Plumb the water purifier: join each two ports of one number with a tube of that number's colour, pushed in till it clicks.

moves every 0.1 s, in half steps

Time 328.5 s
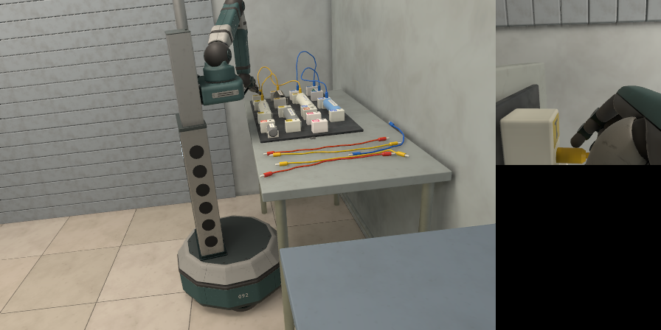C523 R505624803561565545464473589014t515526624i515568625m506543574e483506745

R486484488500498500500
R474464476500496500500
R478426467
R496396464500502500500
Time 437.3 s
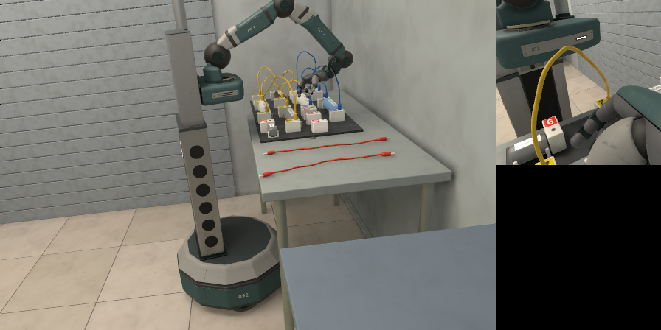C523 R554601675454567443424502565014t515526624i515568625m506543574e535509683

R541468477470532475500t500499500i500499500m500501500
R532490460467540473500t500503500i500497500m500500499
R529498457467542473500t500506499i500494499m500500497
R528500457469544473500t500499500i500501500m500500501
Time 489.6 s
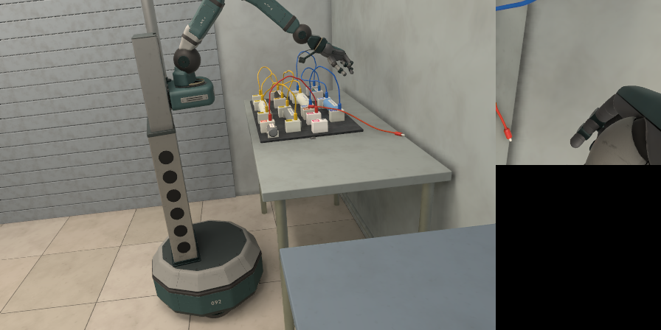C523 R594579642540571443582501558014t515526625i516567625m506544574e482485662

R546594458500506498500
R543596465500504498500
R544596469500504500500
R544596469
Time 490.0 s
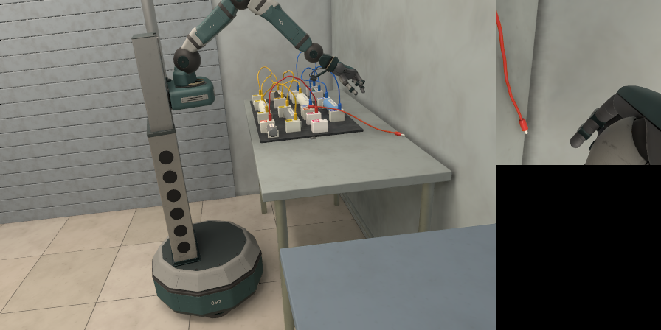C523 R603598634537572441584501555014t515526625i516567625m506544574e496499658

R544596469498504498500
R544594469
R540588471500502498500
R535578476500502500500
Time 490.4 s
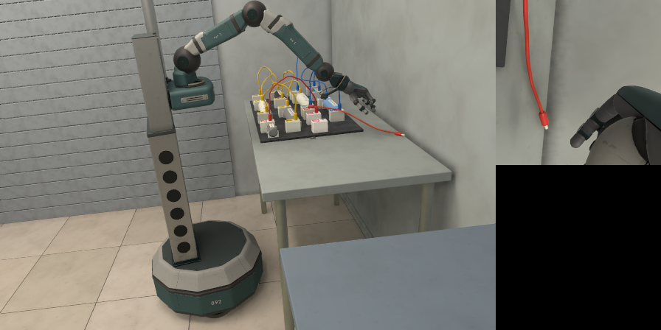C523 R612616627536571440585501553014t515526625i516567625m506544574e506516654

R520550487
hold
R500502502500500498500
hold
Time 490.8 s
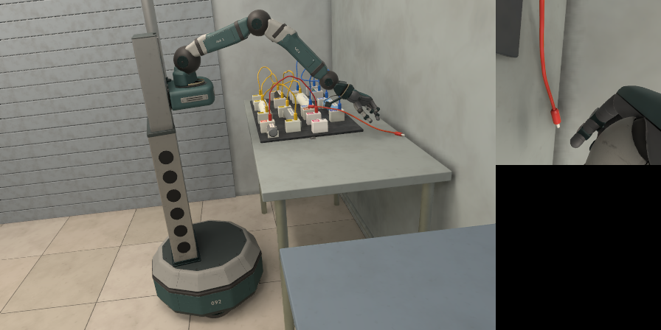C523 R614622625536571440585501552014t515526625i516567625m506544574e509523653

hold
hold
hold
B504500500
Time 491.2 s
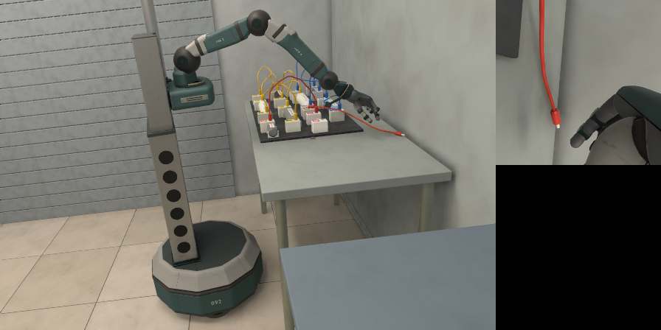C523 R614623625536571440585501552014t515526625i516567625m506544574e509523653

B517500500
B533500500
B542500500
B539500500
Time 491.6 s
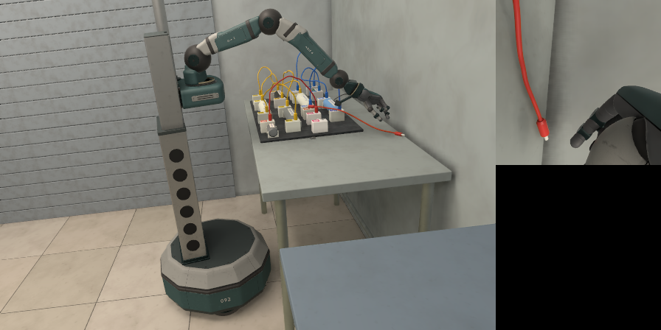C523 R628623628536571440585501552014t515526625i516567625m506544574e519523655

B526500500
hold
hold
hold
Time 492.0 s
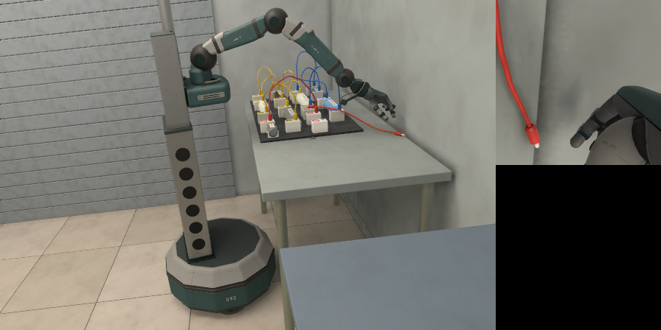C523 R631622629536571440585501552014t515526625i516567625m506544574e526523657

hold
hold
hold
hold
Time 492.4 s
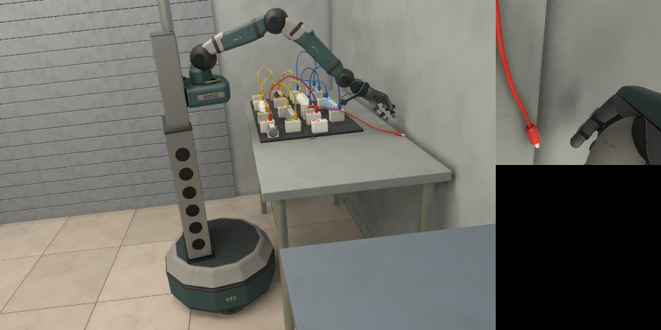C523 R631623629536571440585501552014t515526625i516567625m506544574e526523657

R512522502
R525542502
R531556503500498500500
R531550503
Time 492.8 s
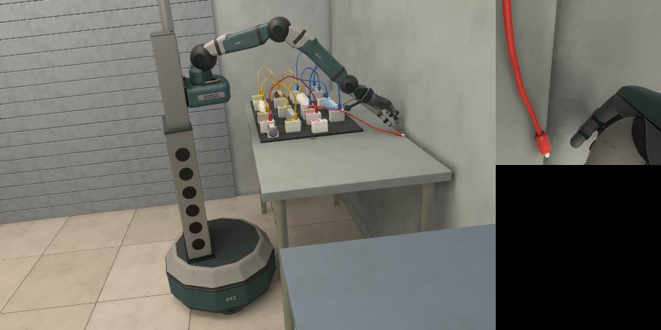C523 R636631629536571440585501553014t515526625i516567625m506544574e528531657

R519532503
R506512501
hold
hold
